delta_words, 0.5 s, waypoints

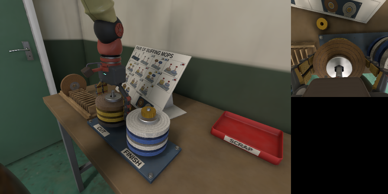R -107 278 437, 0 100 0, 73 0 -68, 132. Base. Camera 344, 2 44 90, 100 -4 0

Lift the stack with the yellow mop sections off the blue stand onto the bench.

R right 0 tipaway 0 close 19
